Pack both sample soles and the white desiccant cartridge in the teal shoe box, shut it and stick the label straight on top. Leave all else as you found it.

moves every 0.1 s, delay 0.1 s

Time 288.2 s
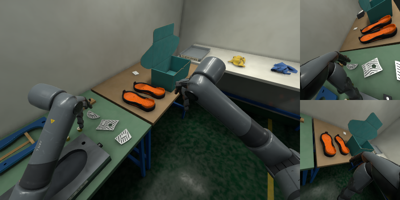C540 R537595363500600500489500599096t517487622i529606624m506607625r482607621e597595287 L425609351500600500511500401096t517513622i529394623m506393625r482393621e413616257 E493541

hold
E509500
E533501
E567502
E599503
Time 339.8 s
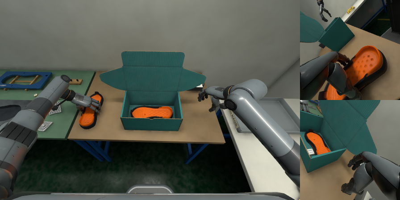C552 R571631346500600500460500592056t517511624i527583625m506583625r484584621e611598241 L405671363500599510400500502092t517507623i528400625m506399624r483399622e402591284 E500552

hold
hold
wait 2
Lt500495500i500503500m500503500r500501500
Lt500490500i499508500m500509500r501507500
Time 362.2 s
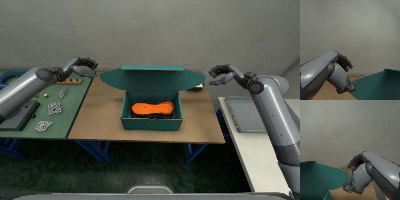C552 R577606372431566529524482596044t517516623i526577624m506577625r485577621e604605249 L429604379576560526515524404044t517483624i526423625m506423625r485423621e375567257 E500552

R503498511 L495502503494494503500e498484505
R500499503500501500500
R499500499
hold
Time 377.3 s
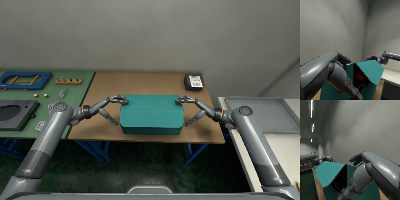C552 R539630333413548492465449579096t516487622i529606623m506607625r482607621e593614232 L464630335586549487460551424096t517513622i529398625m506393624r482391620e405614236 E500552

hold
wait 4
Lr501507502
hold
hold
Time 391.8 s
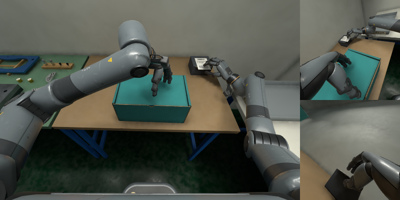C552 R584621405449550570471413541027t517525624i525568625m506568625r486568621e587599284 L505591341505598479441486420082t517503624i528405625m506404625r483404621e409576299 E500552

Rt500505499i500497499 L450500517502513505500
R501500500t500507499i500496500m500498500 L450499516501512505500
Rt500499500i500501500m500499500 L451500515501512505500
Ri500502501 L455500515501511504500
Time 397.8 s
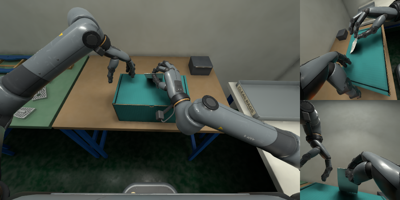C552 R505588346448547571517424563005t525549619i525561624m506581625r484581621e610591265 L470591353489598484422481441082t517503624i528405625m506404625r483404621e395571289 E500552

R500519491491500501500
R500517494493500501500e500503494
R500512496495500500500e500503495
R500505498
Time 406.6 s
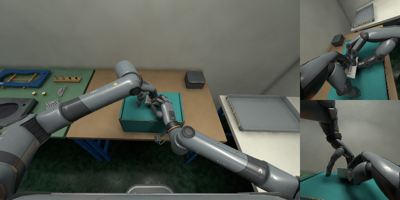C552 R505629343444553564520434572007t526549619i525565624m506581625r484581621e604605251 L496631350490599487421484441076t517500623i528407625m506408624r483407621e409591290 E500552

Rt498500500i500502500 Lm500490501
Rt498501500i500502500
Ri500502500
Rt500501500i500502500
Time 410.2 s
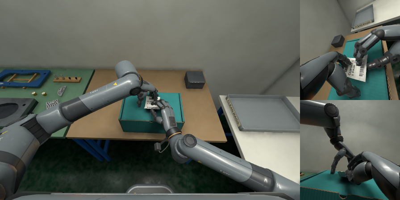C552 R504629335444553564520434572013t526549619i526578625m506581625r484581621e605605246 L496631350490599487420485442078t517500623i528407625m506404624r483407621e409591290 E500552

R499500501 Lm500505501
R500499498
R502496489 L499506497m500506501
R508490484 L500506492
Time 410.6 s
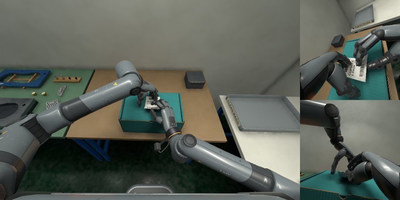C552 R504628333444553564520434572013t526549619i526578625m506581625r484581621e606604244 L496631350490599487420485442077t517500623i528407625m506405624r483407621e409591290 E500552

R522482488500498500500 L500506484m500506502
R537477495500495500500 L498505477e492500493
R547479498501491501500 L498505475
R552483499501489501500 L499505475
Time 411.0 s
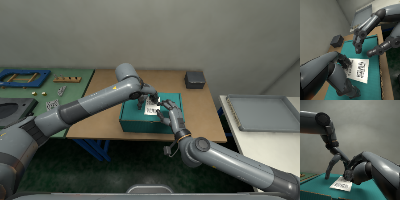C552 R516621330440553561516434573013t526549619i526578625m506581625r484581621e619587240 L496631344490599487421484441075t517500623i528407625m506410625r483407621e406591287 E500552

R554485499500488500500 L498505474
R554486499500488500500 L498505473m500500501
R552487499500488500500 L497505474m500499500
R546488499500489500500 L499504475m500498500
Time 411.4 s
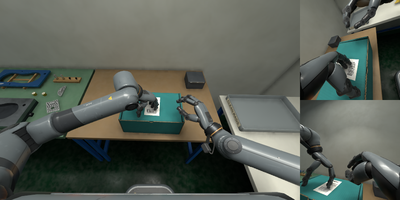C552 R541614328429553547500434575013t526550619i526578625m506581625r484581621e627560234 L496631333490599487421484441075t517500623i528407625m506410625r483407621e402593283 E500552

R534491500500492501500 L502504479
R522494500501495501500 L507503484m500498500
R512498501 L513503491
R504500501500499500500 L516503501
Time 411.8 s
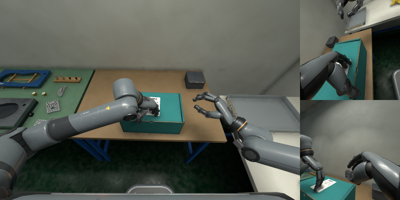C552 R551611328425553541494434575013t526550619i526578625m506581625r484581621e628547236 L498632326490599487421484441075t517500623i528407625m506409625r483407621e403595281 E500552

L513502512m500496500
L508502521
L503502526m500493500
L501502526m500493501
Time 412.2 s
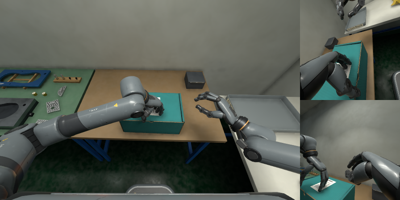C552 R551611328425553540493434575013t526550619i526578625m506581625r484581621e628547236 L503632332489598486421483442074t517500623i528407625m506411624r483407621e408594287 E500552

L500503526m500492501
R500500500 L499503527m500492501
L500504527m500492501
L498504526m500491501
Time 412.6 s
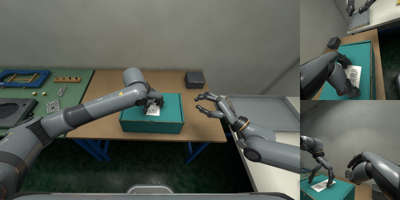C552 R551611328425553540494434575013t526550619i526578625m506581625r484581621e628546236 L503631343489598486420483442075t517500623i528407625m506409624r483407621e412592292 E500552

L492505522
L485505516m500491501
L478506509
L474506504
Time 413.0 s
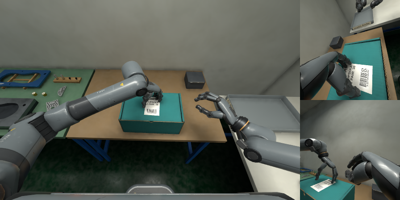C552 R551611328425553540494434575013t526550619i526578625m506581625r484581621e627546236 L500631351490599487420484442078t517500623i528407625m506404624r483407621e411591292 E500552

L473507501m500498501
L475507497m500502501
L483507487
L491507477m500506502
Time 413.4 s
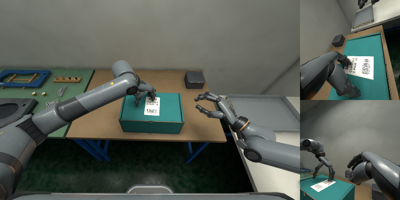C552 R551611328425553540494434575013t526550619i526578625m506581625r484581621e627546236 L491631350491599488420485442081t517500623i528407625m506396624r483407621e404590287 E500552

L495506472m500507502
L497506471m500509502
L497506472m500511502
L497506472m500511501
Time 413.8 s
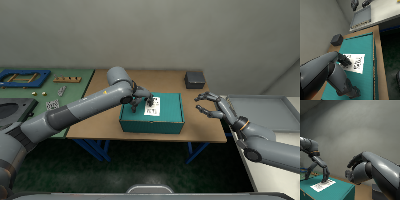C552 R551611328425553540494434575013t526550619i526578625m506581625r484581621e628546236 L490631339491599488420485441079t517500623i528407625m506401625r483407621e400592282 E500552

L497505472m500510500
L498503473m500508500
L497496478m500504500
L496487485m500501500
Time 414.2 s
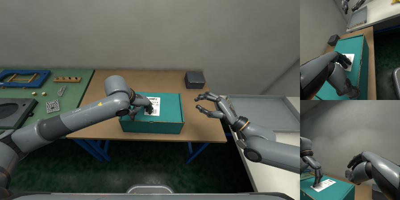C552 R551611328425553540493434575013t526550619i526578625m506581625r484581621e628546236 L489632328490599486421484441074t517500623i528407625m506412625r483407621e396592277 E500552

L493478494m500496500
L487474501m500495500
L474474509
L462475516
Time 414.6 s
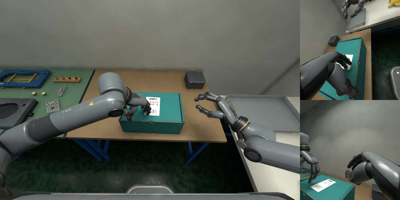C552 R551611328425553540494434575013t526550619i526578625m506581625r484581621e627546236 L484622327489598486421483442075t517500623i528407625m506409625r483407621e391587276 E500552

L455476519
L453476519
L454476519
L459478518
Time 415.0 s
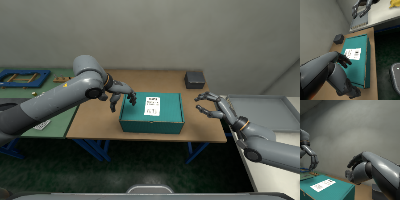C552 R551611328425553540493434575013t526550619i526578625m506581625r484581621e628546236 L466612334489598486420483442076t517500623i528407625m506408625r483407621e383577270 E500552

L469484514
L480490509
L490495504
hold
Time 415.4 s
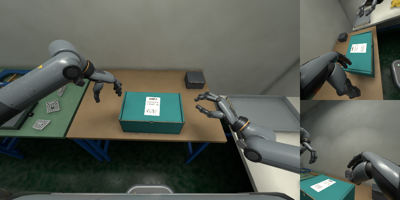C552 R551611328425553540494434575013t526550619i526578625m506581625r484581621e628546236 L454606340489598486421483442076t517500623i528407625m506408625r483407621e381572268 E500552

hold
hold
hold
hold
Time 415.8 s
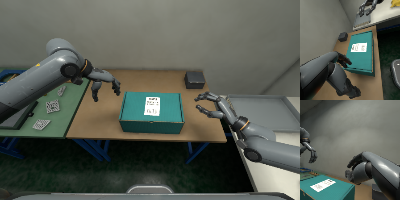C552 R551611328425553540494434575013t526550619i526578625m506581625r484581621e628546236 L453606340489598485421482442076t517500623i528407625m506408625r483407621e381572268 E500552

R500499499
hold
R500500499
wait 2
Rt493475505i500496500m500493500r501493499
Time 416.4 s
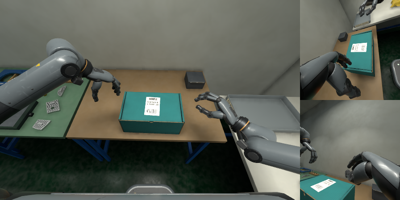C552 R551611327425553540493434575013t526550619i526578625m506581625r484581621e628546236 L453606340489598486421483442076t517500623i528407625m506408625r483407621e381572268 E500552

Rt491465505i500501500m500499500r500499500
Rt492463504i501507500m500505500r499505500
Ri501509500m500508500r499508500
hold
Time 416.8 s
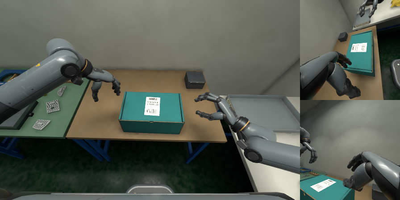C552 R551611327425553540494434575049t517516624i527581625m506581625r484581621e628546236 L453606340489598486421483442076t517500623i528407625m506408625r483407621e381572268 E500552

hold
Rr500501500
hold
hold
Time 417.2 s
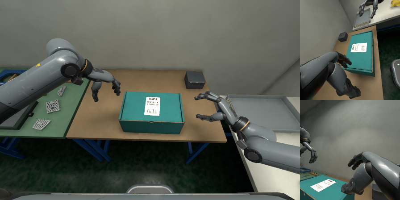C552 R551611327425553540493434575059t516509624i527585625m506585625r484585621e628546236 L453606340489598486421483442076t517500623i528407625m506408625r483407621e381572268 E500552

hold
hold
hold
hold
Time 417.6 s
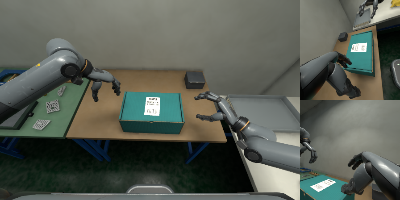C552 R551611327425553540493434575059t516509624i527585625m506585625r484585621e628546236 L453606340489598486421483442076t517500623i528407625m506408625r483407621e381572268 E500552

hold
hold
hold
hold
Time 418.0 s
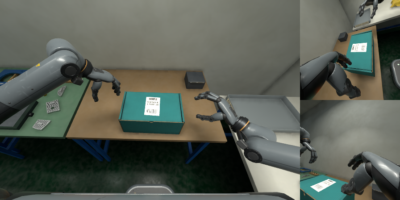C552 R551611327425553540493434575059t516509624i527585625m506585625r484585621e628546236 L453606340489598486421483442076t517500623i528407625m506408625r483407621e381572268 E500552

done
